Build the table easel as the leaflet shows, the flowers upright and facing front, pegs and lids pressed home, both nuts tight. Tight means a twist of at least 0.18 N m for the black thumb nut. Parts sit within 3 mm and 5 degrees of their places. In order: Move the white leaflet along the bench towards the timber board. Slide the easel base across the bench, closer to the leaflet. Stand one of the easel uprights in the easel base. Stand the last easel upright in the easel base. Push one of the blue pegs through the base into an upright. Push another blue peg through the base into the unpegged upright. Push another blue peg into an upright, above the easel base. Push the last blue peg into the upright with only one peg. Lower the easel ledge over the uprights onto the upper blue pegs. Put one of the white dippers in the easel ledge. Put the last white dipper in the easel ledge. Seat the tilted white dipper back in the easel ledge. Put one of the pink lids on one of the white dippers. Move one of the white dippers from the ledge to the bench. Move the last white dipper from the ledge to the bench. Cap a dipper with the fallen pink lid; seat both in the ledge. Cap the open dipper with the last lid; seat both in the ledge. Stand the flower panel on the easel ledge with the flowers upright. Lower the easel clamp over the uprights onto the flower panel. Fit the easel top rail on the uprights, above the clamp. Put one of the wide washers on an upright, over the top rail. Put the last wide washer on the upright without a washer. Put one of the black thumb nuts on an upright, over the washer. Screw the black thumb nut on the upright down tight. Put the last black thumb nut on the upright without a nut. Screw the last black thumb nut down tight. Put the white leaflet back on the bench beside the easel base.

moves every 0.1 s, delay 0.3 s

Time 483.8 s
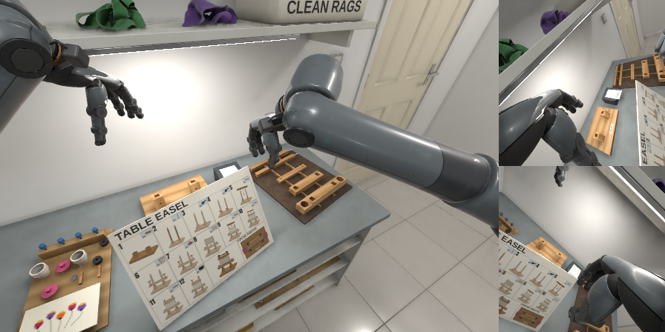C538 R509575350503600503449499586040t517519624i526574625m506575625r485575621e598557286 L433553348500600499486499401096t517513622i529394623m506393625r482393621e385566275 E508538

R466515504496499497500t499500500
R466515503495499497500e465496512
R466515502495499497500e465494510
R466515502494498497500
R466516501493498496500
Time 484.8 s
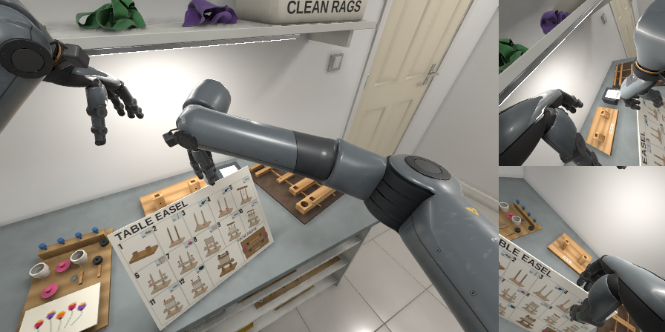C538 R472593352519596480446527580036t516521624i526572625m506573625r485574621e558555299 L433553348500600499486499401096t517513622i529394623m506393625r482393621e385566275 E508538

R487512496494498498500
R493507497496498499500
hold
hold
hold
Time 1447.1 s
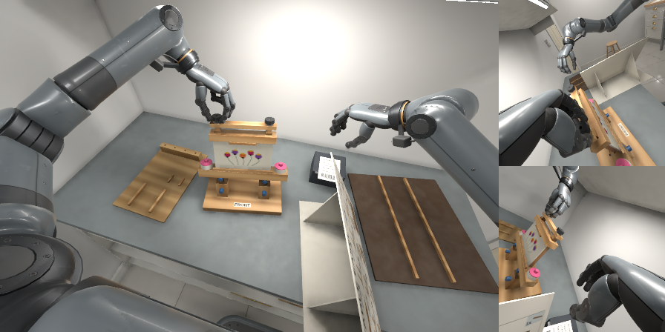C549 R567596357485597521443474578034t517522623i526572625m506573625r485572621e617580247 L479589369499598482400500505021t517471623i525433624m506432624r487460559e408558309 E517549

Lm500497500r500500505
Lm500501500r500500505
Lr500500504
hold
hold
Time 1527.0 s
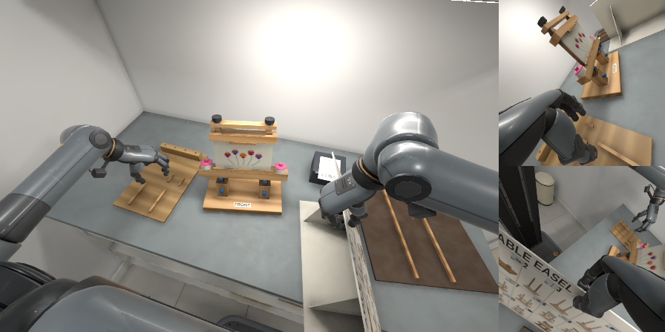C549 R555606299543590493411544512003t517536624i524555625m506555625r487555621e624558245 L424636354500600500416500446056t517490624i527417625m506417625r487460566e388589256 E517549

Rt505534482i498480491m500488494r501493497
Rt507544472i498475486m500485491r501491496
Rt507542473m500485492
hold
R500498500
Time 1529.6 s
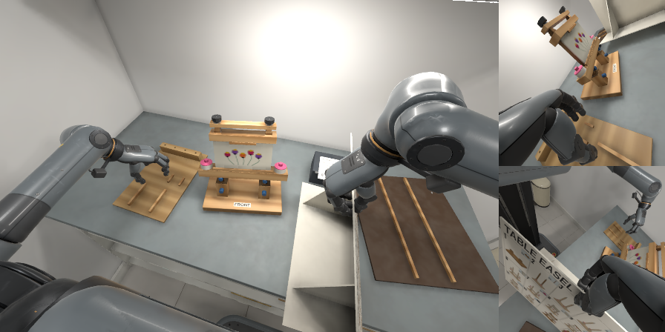C549 R554592300543590491412544516000t517540623i524553624m506552624r487550621e623553249 L424636354500600500416500446056t517490624i527417625m506417625r487460566e388589256 E517549

R487497507500510499500
R485497507500511500500
R484496507500512500500
R484497506500513500500
R484497505500513500500
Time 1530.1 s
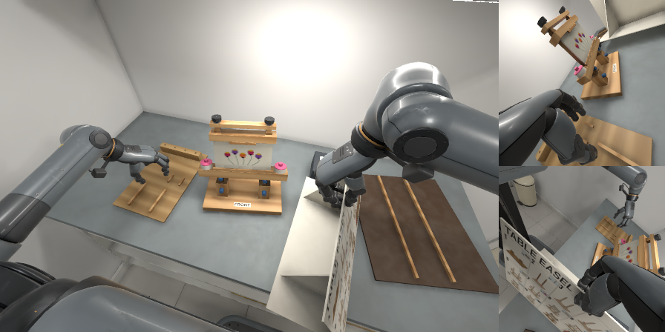C549 R549591303542590486415544529000t517540623i524553624m506552624r487550620e620553254 L424636354500600500416500446056t517490624i527417625m506417625r487460566e388589256 E517549

R484498504500513500500
R484498504500514500500
R484498504500514500500
R484499503500514499500
R484499502500514499500
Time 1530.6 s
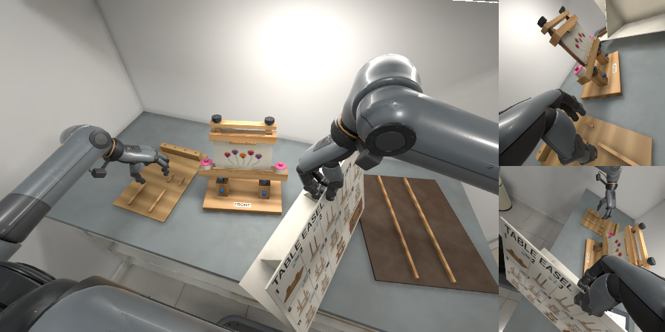C549 R540589306537590476424544548000t517540623i524553624m506552624r487550620e616553261 L424636354500600500416500446056t517490624i527417625m506417625r487460566e388589256 E517549

R483498502500515500500
R483498502500515500500
R483499501500515500500e490495511
R483499501500515500500
R483499500500515500500
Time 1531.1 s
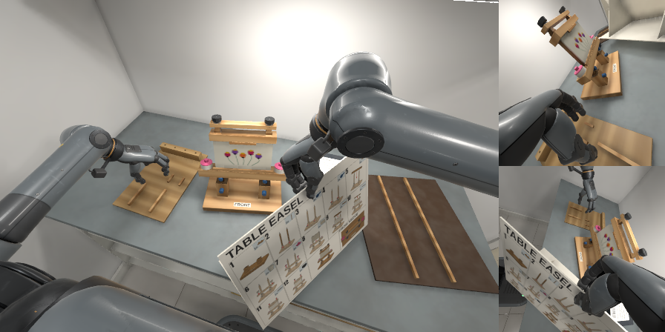C549 R530589308529590466441544567000t517540623i524553624m506552624r487550620e611553268 L424636354500600500416500446056t517490624i527417625m506417625r487460566e388589256 E517549

R484500500500514500500
R484500500500514500500
R484500500500513500500
R484500500500512499500t508542474i498475486m500488493
R485500500500512499500
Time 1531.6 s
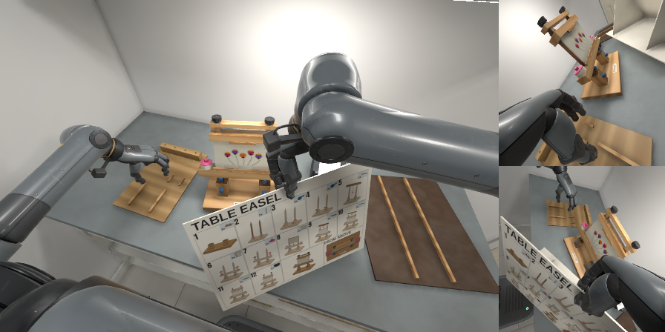C549 R521589308518590460462544581000t517540623i524553624m506552624r487550620e605551274 L424636354500600500416500446056t517490624i527417625m506417625r487460566e388589256 E517549

R485500500500512500500
R487501500500510500500
R488501500500508500500
R489500501500507500500
R490500501500506500500
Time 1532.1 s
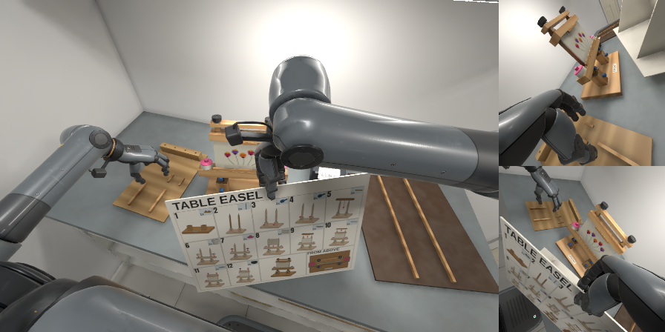C549 R512589308508590457483544588000t517540623i524553624m506552624r487550620e599551279 L424636354500600500416500446056t517490624i527417625m506417625r487460566e388589256 E517549

R492501501500505500500
R493501500499505500500
R495500500
R497499500500502500500
hold
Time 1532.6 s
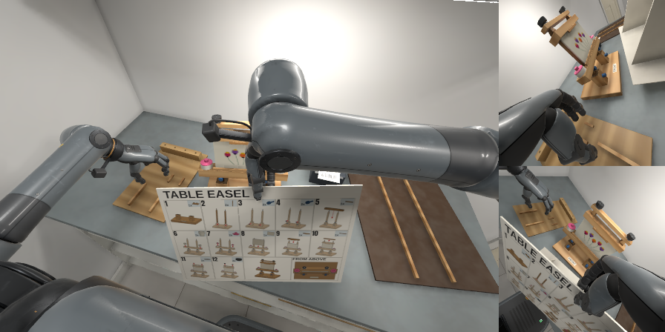C549 R506590309502590456494544590000t517540623i524553624m506552624r487550620e594551282 L424636354500600500416500446056t517490624i527417625m506417625r487460566e388589256 E517549

hold
hold
R500501501
R500502502
R500504504499500501500
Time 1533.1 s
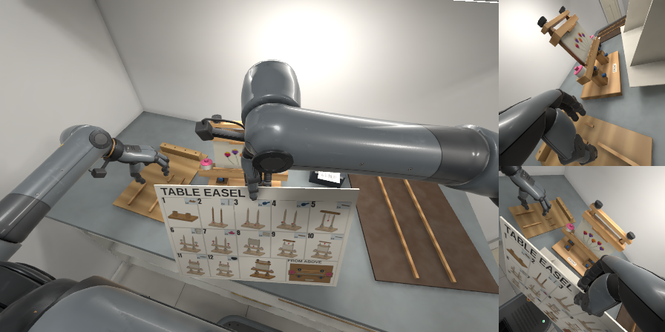C549 R504591309500590456498544590000t517540623i524553624m506552624r487550620e592551283 L424636354500600500416500446056t517490624i527417625m506417625r487460566e388589256 E517549

R500506506
R500507508500500501500
R500508509500500502500
R501508508
R501508507499501501500
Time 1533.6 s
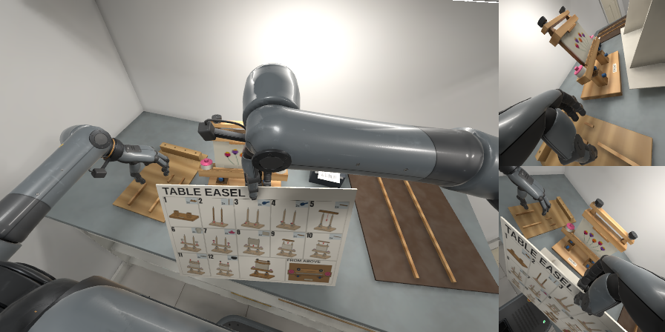C549 R504593310500590455497545589000t517540623i524553624m506552624r487550620e592552283 L424636354500600500416500446056t517490624i527417625m506417625r487460566e388589256 E517549

R501507507
R502506507499500501500
R502505506498499501500
R502505506
R501505505499500501500
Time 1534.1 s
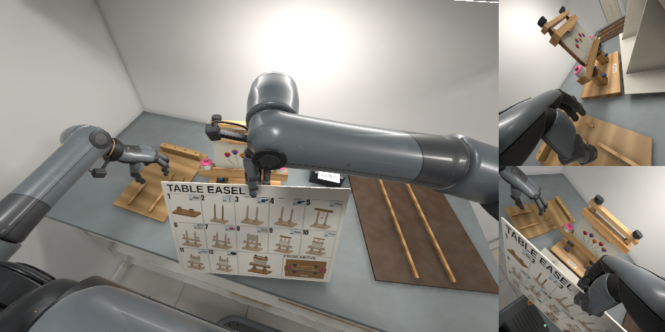C549 R504597315497589455497545589000t517540623i524553624m506552624r487549620e592555283 L424636354500600500416500446056t517490624i527417625m506417625r487460566e388589256 E517549

R501504505
R501502503499500500500
R501501501499500500500
hold
hold
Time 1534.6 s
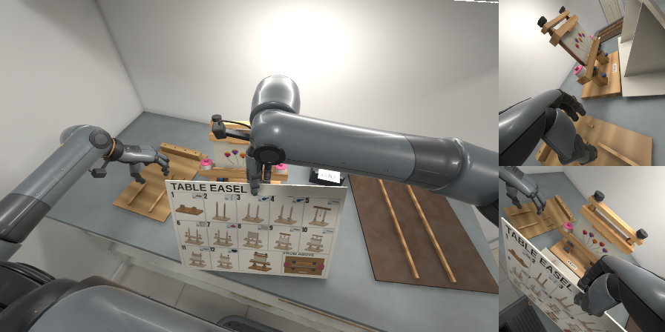C549 R505601318496588453496547588000t517540623i524553624m506552624r487549620e592556283 L424636354500600500416500446056t517490624i527417625m506417625r487460566e388589256 E517549

hold
R500499501
R501500501499500500500
R501502501498500501500
R502503502497500501500
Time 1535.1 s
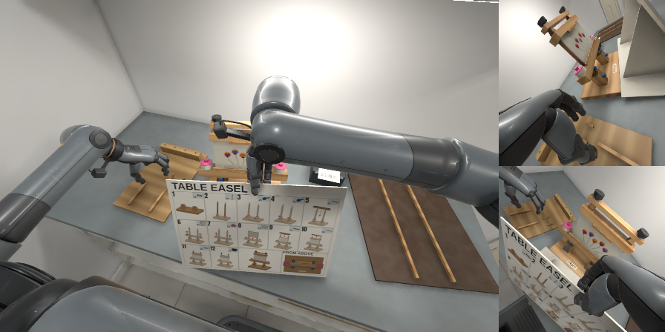C549 R505601319496588452496547588000t517540623i524553624m506552624r487549620e592557283 L424636354500600500416500446056t517490624i527417625m506417625r487460566e388589256 E517549

R502503503497500501500
R502504504497500501500
R502504505498500501500
R502503505498500501500
R502503505497500501500
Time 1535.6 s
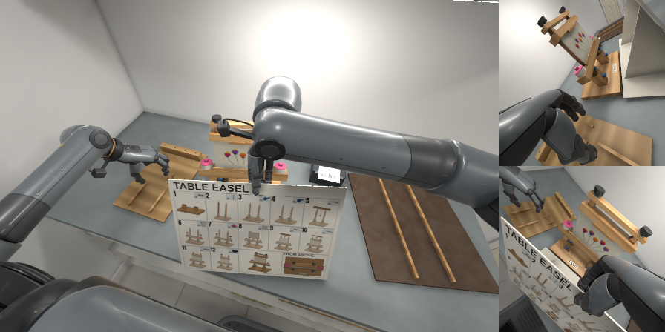C549 R506602319495586449495550586000t517540623i524553624m506552624r487549620e592558283 L424636354500600500416500446056t517490624i527417625m506417625r487460566e388589256 E517549

R502503505
R501503505498500500500
R501503505498500500500
R501502505498500500500
R500502505498500500500
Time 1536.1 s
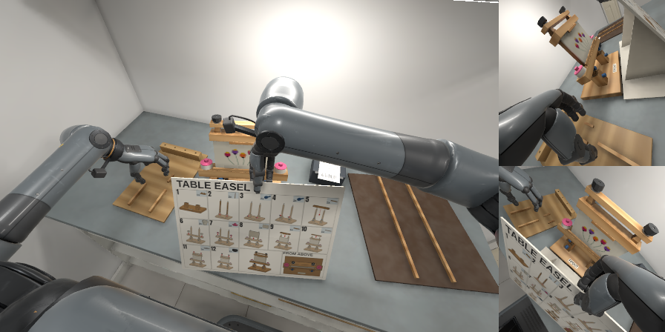C549 R507605322494584446494554584000t517540623i524553624m506552624r487549620e592559283 L424636354500600500416500446056t517490624i527417625m506417625r487460566e388589256 E517549

R500502504498500500500
R500502503498500500500
R501501502
R501501502499500500500i498474485m500489494r500494497
hold
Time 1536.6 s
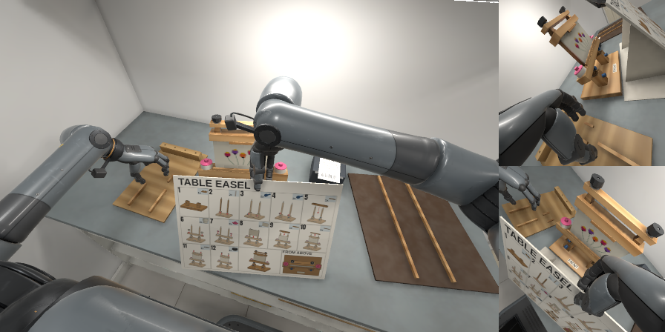C549 R507606325494582443494557582000t517540623i524553624m506552624r487549620e590560283 L424636354500600500416500446056t517490624i527417625m506417625r487460566e388589256 E517549

hold
R500501500
hold
R500502500t506533483i498480490m500492496r500496498
Rt502512496i499493497m500497499r500499499
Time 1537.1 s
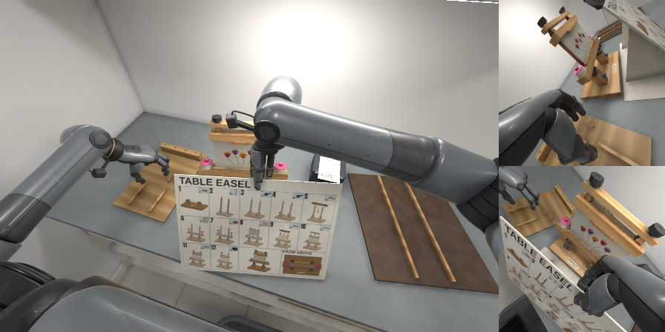C549 R507607326493581442494558581000t517539623i524553624m506552624r487549620e589560284 L424636354500600500416500446056t517490624i527417625m506417625r487460566e388589257 E517549

Rt500499500i500501500m500501500r500501500
Ri500502500m500502500r500502500
Rt500500499i500502500m500502500r500503500
Rt500500499i500503500m500503500r500503500
Rt500497499i501506500m500507500r499507500
Rt500490500i501512501m500513501r499510500
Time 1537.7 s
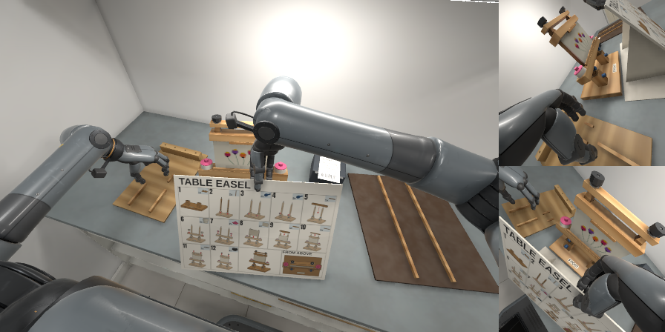C549 R507607326494581442494558581002t517536624i524554624m506553624r487550620e589560284 L424636354500600500416500446056t517490624i527417625m506417625r487460566e388589257 E517549

Rt500486500i501513501m500514501r499514501
Rt500490500r499512501
Rt500496500m500505500r499509501
hold
Rt500501501
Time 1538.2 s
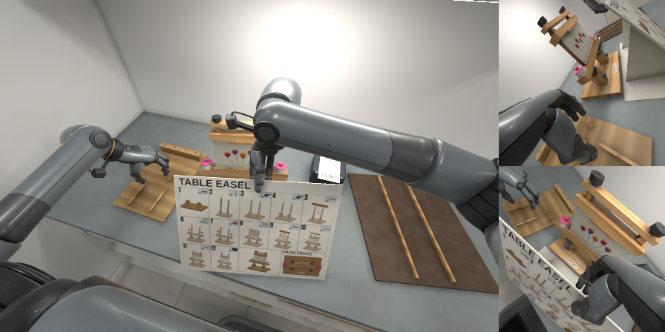C549 R507607326494581442494558581027t517524623i525567625m506567625r486564621e589560284 L424636354500600500416500446056t517490624i527417625m506417625r487460566e388589256 E517549

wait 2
R500498501
R501497502
R501494503
R501492505
R500490507
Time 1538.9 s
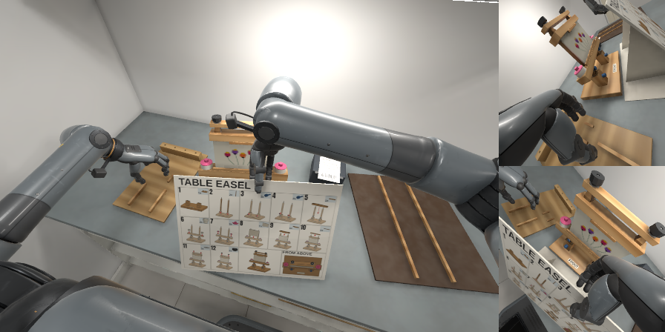C549 R507607326494581442494558581031t517523624i526570625m506570625r485570621e589560284 L424636354500600500416500446056t517490624i527417625m506417625r487460566e388589256 E517549

R501488508
R502487506
R505488503
R509487498
R512486492e512491495
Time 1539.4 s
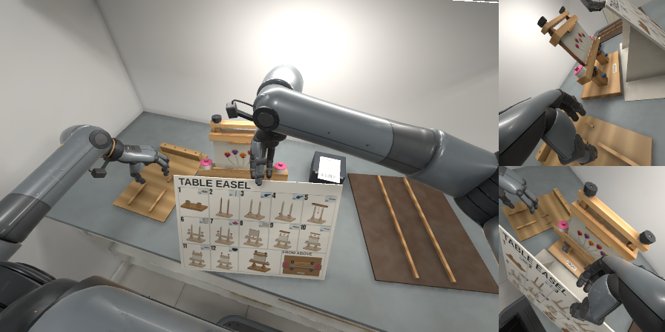C549 R508602329494581442494558581031t517523624i526570625m506570625r485570621e588557285 L424636354500600500416500446056t517490624i527417625m506417625r487460566e388589256 E517549

R516485487
R518485484
R520486482
R522487482
R526490482
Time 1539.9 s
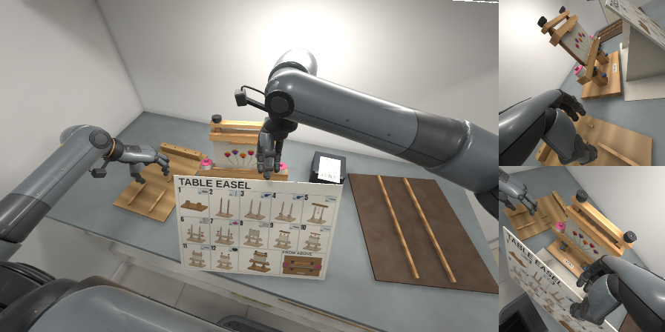C549 R513595327494581442494558581031t517523624i526570625m506570625r485570621e593554283 L424636354500600500416500446056t517490624i527417625m506417625r487460566e388589256 E517549

R530493481
R533495480
R535496480
R537497480
R536497480
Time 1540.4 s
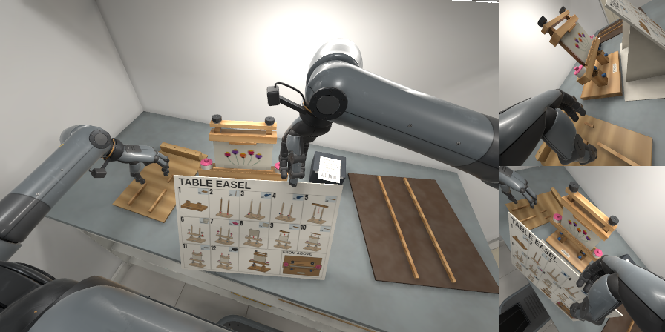C549 R526589316493581442494557582031t517523624i526570625m506570625r485570621e606552273 L424636354500600500416500446056t517490624i527417625m506417625r487460566e388589256 E517549

R532497482
R527498485
R519499489
R511499494
R505499498
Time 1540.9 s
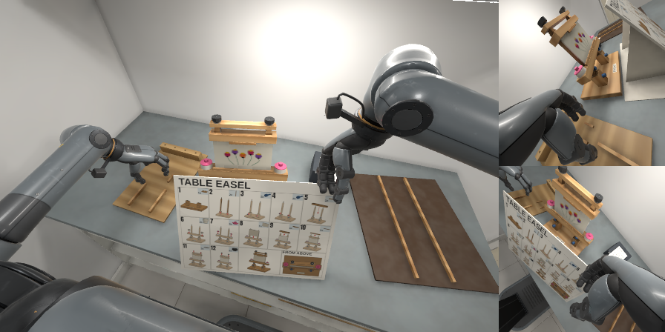C549 R545587306493581442494558582031t517523624i526570625m506570625r485570621e619551256 L424636354500600500416500446056t517490624i527417625m506417625r487460566e387589257 E517549

hold
hold
hold
hold
hold
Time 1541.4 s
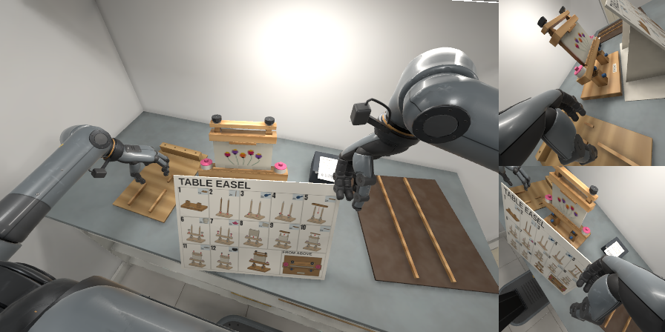C549 R551587302494581442494558581031t517523624i526570625m506570625r485570621e623550250 L424636354500600500416500446056t517490624i527417625m506417625r487460566e388589256 E517549

hold
hold
hold
hold
hold
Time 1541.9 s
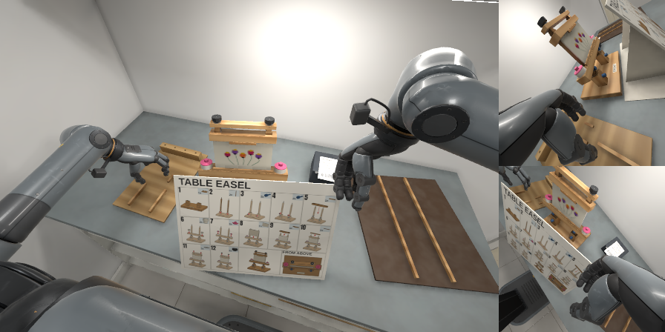C549 R551587302494581442494558581031t517523624i526570625m506570625r485570621e623550250 L424636354500600500416500446056t517490624i527417625m506417625r487460566e388589256 E517549

hold
hold
hold
hold
hold
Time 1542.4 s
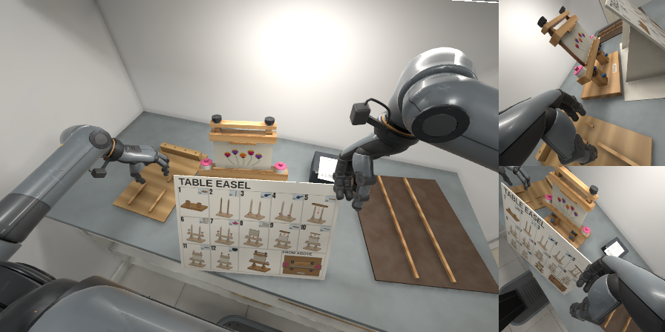C549 R551587302494581442494558581031t517523624i526570625m506570625r485570621e623550250 L424636354500600500416500446056t517490624i527417625m506417625r487460566e388589256 E517549

done
